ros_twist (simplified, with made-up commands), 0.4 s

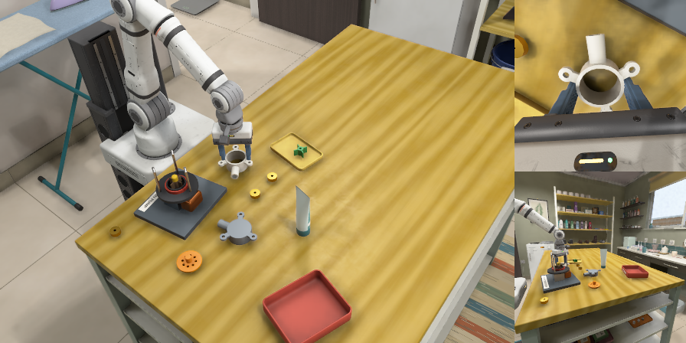R 446 4 32, 1 0 -100, -81 -58 -1, 64. Camera 1236 -738 1025, -49 52 -70, 77 63 -7

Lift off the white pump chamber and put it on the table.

twist: {linear: {x: 0.001, y: 0.001, z: -0.009}, angular: {x: 0.00, y: 0.00, z: 0.00}}
gripper: {position: 0.076}
